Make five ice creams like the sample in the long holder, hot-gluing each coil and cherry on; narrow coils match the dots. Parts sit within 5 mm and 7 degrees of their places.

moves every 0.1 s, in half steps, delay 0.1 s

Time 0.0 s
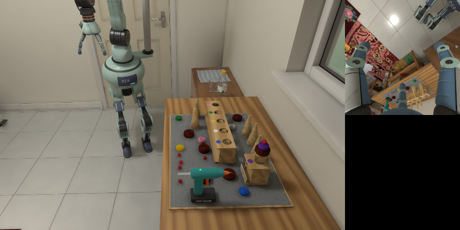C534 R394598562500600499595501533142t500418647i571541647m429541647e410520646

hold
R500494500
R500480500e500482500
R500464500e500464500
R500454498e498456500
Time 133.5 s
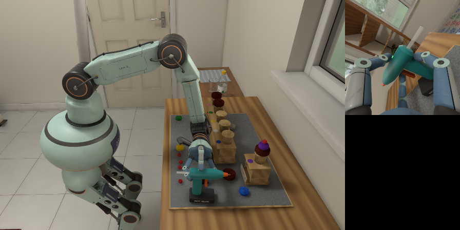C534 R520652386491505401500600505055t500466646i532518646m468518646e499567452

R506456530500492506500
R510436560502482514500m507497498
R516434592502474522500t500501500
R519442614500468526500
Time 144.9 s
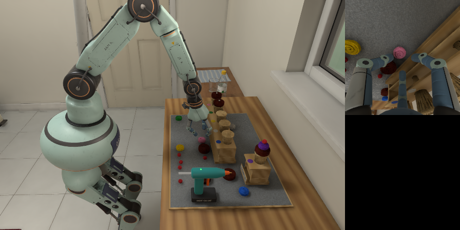C534 R532666464522597501596478515046t500469647i527515647m473516647e476529461

R500510500
R500520500
R502532498
R500540498
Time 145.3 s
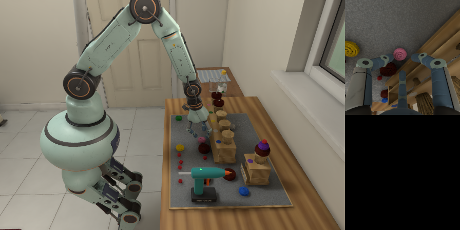C534 R532669464522597501596478516046t500469647i527515647m473516647e477531462

R500532500
R500520500t500505500i496497500m505497500
hold
Rt500505500i496497500m505497500
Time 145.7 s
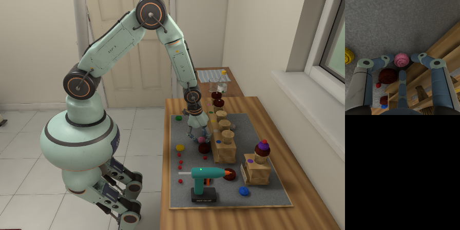C534 R532676464522598501596478516042t500471647i525514647m475514647e482536462

Rt500505500i495498500m505497500
Rt500505500i495498500m505497500
Rt500505500i495498500m505497500
Rt500501500i500499500m505497500
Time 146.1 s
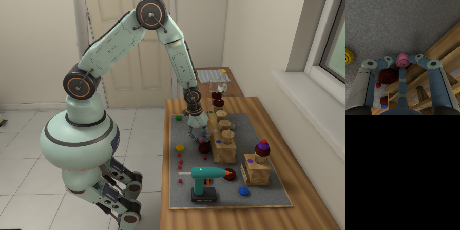C534 R532676464522597501596478516030t500477647i520512647m481511647e482536462

Rt500503498i496497498m504497498
Rt500506497i492495496m507496496
hold
R500498500i493496497
R498486502
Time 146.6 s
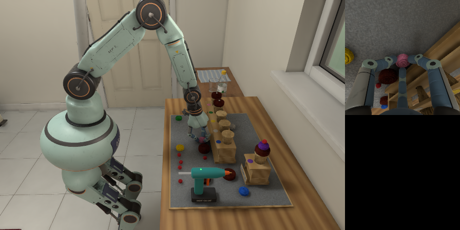C534 R532676464522597501596478516028t500478646i519511646m482511647e482536462

R498468504500500498500
R496432514500498492500
R494398528502496488500m506496497
R502388546504494488500i493497497
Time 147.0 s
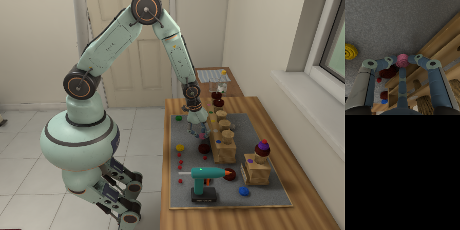C534 R531668465525597501596475516028t500478646i519511646m482511647e476530462

R516394564504494492500
R532404580504498500500
R544418588502500506500
R554432598500502510500
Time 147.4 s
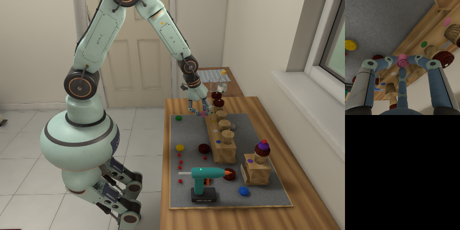C534 R534644479530595505593469518028t500478646i519511646m482510646e461518466

R560444602498504512500
R566462602496506508500
R566478596496504504500
R550496570498502502500
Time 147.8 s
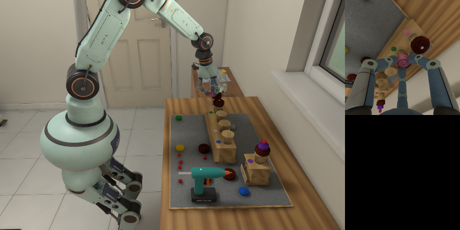C534 R547631501523597502596477516028t500478646i519511646m482510646e465522474

R532508538
R514508514
R504502504
R500500500
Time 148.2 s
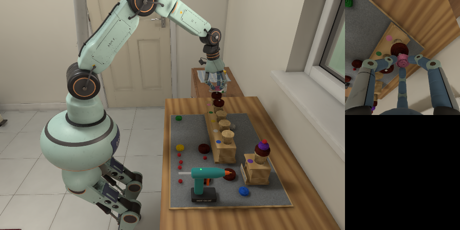C534 R554631511522598501596478515028t500478646i519511646m482510646e471528480

hold
hold
R500506500i494496497
R498514500
R498524500
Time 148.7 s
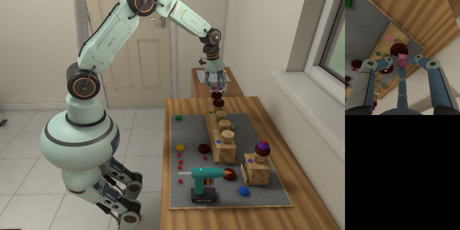C534 R554632511523597501596478515028t500478646i519511646m482510646e471528480

R498526498
R500520498
R500512500t500504499i496497499m505497498
R500508500t500501500i499499500m502499500
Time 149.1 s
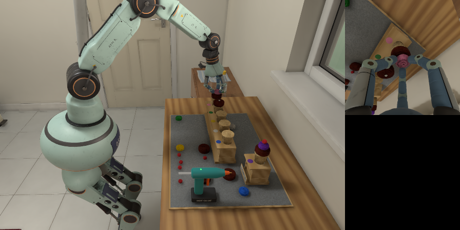C534 R554636511523597501596477515028t500478646i519511646m482511646e473530480

R500506500t500498500i501500500m499500500
Rt500496500i503501500m497501500
Rt500494500i504502500m496502500
Rt500492500i508504500m491504500
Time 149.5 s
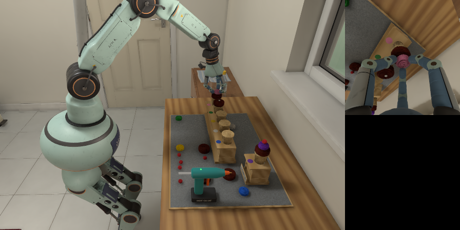C534 R554636511523597501596477515031t500476646i520512646m481512646e473530480

Rt500495500i508504500m491505500
Ri505502500m494503500
R500498500i501500500m499501500
R500488500
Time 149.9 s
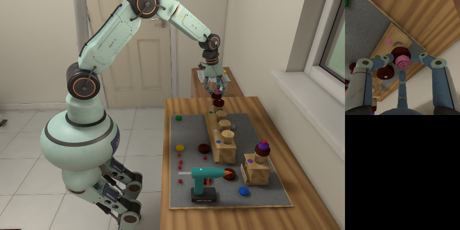C534 R554637511523597501596478515048t500469646i528516646m472516646e473530481

R496478500
R474472500500498502500
R446476502500496504500
R420506502500492506500
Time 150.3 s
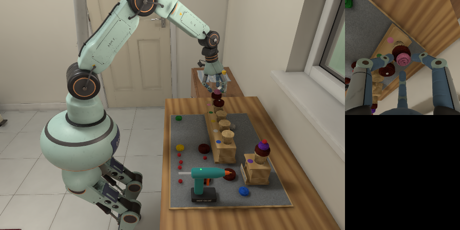C534 R552633511522598501596478516047t500469646i528516646m472516646e470527480

R406540502500490510500
R402562500498490512500
R404570500498490514500
R406576502500490514500
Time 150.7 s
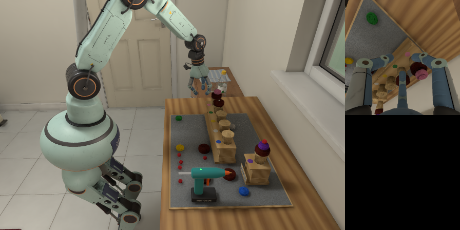C534 R532640511516599502596484522047t500469646i528516646m472516646e464522479

R412578500500490514500
R420582500498492514500
R432582500496492514500
R454566500496494512500
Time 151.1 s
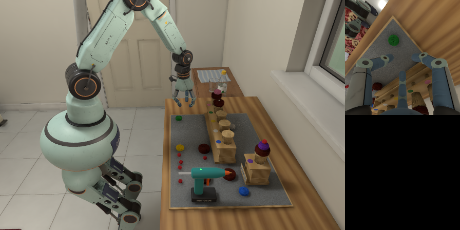C534 R512657511506600502595494529047t500469646i528515646m472516646e466525483

R474544500498498508500
R490520500
hold
R500500500
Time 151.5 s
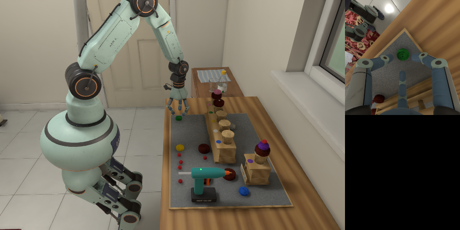C534 R505668511500600500595500532047t500469646i528515646m472516646e471530486

hold
hold
R502508502
R502520502
R500534502
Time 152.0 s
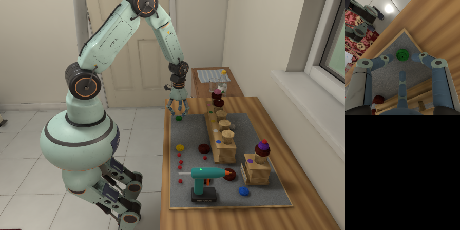C534 R506669512500600500595500532047t500469646i528515646m472516646e471530487

R500540500
R500532500
R500520500t500504500i497498500m504498500
hold
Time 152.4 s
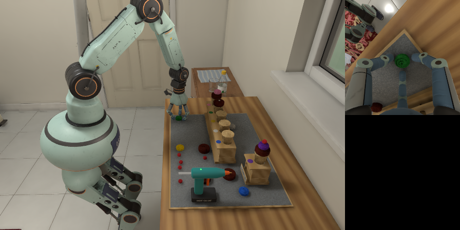C534 R506676512500600500595500532047t500469646i527515646m473516646e475536489

Rt500504500i496498500m504498500
R498500500t500504500i496498500m504498500
Rt500504500m504497500
R500500500t500504500i497498500m504497500
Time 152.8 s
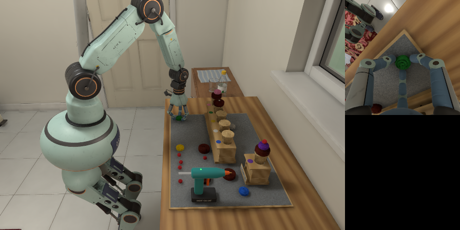C534 R505677512500600500595500532036t500475646i523513646m477513646e476536489

Rt500501500i499500500m501499500
Rt500504498i495497498m505497497
Rt500507497i491495496m509495496
Rt500508496i489494495m511494495
R500498500t500508497
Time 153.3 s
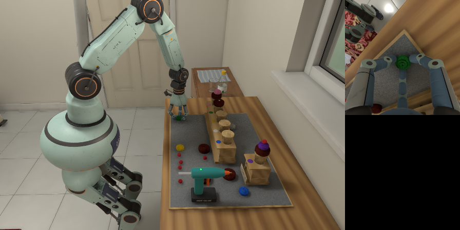C534 R506677512500600500595500532033t500476646i522513646m479512646e476536489

R502486500i490494496
R508470498
R526438490500498498500
R546410482500500494500
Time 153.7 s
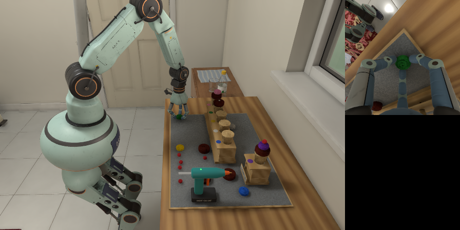C534 R506674512500600500595500532033t500477646i522513646m479512646e474534488

R562400476
R574402470498500498500
R584408468
R588410466
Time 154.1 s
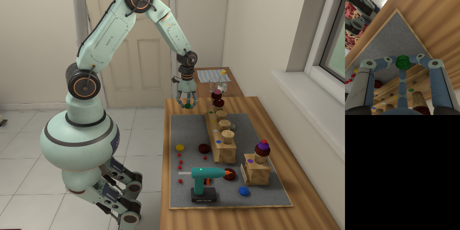C534 R519653506503600500595497532033t500477646i522513646m479512646e467525480

R590418466
R594424464500500500500
R598444462500500502500
R596470462500500502500
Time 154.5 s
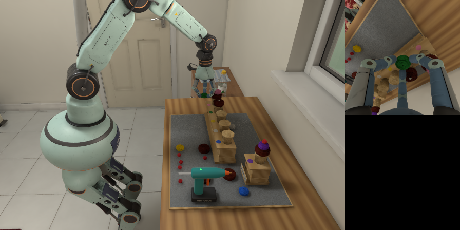C534 R539634499503600500595497532033t500477646i522513646m479512646e469525475

R568498472500500502500
R536516486500500504500
R512516496
hold
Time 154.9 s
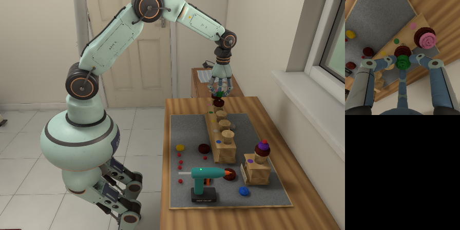C534 R554632493500600500595500532033t500477646i522513646m479512646e478533473

hold
hold
hold
R500506500
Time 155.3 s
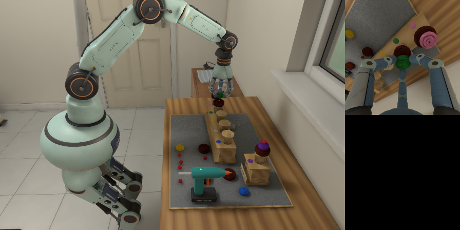C534 R554632493500600500595500532033t500477646i522513646m479512646e478533473

R498514498
R498522498
R498524500
R498518500
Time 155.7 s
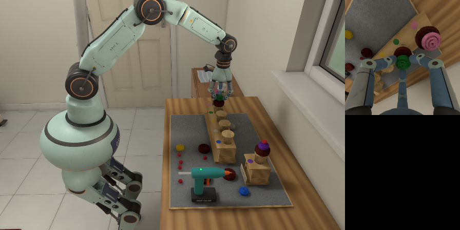C534 R554636492500600500595500532033t500477646i522513646m479512646e479534473

R500512500t500505498i493495497m508497497
Rt500502499i497498499m503499499
R500502500t500499500i501501500m499500500
Rt500497500i503502500m497501500
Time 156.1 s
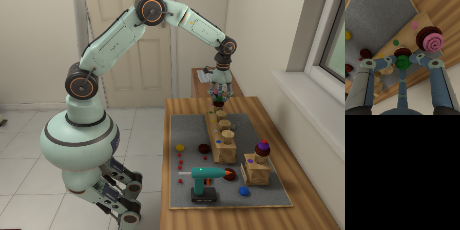C534 R554638492500600500595500532034t500476646i523513646m479513646e480535473

Rt500495500i504502500m496502500
hold
Rt500497500i501501500m497502500
R500498500t500498500
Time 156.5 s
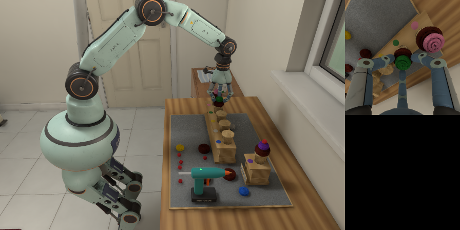C534 R554638492500600500595500532043t500471646i526515646m475514646e480535473

R500488500i500501500
R498474496498498500500t500493501i506503501m494504501
R492454478490494500500t500489501i510505501m490505501
R482440454482488500500
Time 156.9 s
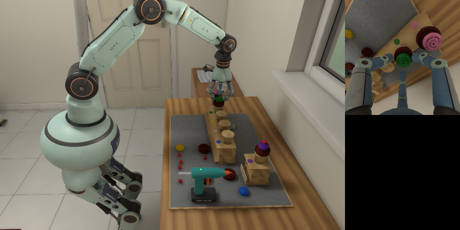C534 R553634491500600498594501533051t500466647i529517646m471517647e479534473

R470456424470482506500i505503500m495503500
R460484398458478512500
R458506390448474520500
R458518390442470526500
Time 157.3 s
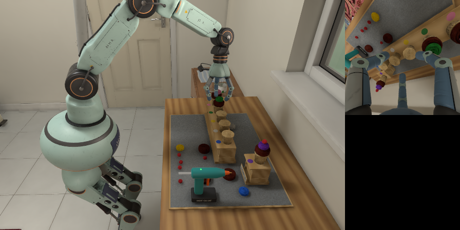C534 R546627473497596473588515545066t500459647i536520647m465521647e473528471

R460526394442468530500
R462530400442468534500
R464532404442468536500
R466534408444468538500
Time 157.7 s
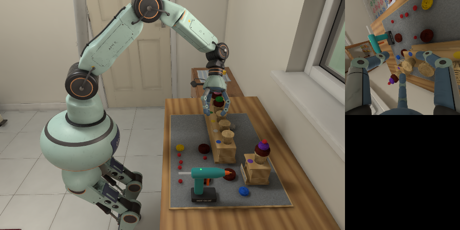C534 R538632448488574434568554549066t500459647i536520647m464521647e477532472

R466536408446468540500
R464538406448468542500
R464542402450470546500
R462546396452472546500
